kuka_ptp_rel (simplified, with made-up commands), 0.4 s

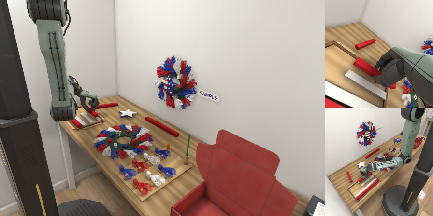R joints -63 -8 109 -37 -84 65, 363 293 877, 6 -1 -100, 100 -7 6, 19, tips 20 37 148, 31 75 150, 9 75 150, -14 52 67. Torso joints 764. Camera -251 -872 1479, 70 59 -41, 66 -75 6

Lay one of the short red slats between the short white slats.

PTP_REL {A1 -0.81, A2 0.11, A3 -1.03, A4 -0.34, A5 0.28, A6 1.28}
GRIP(3.7)
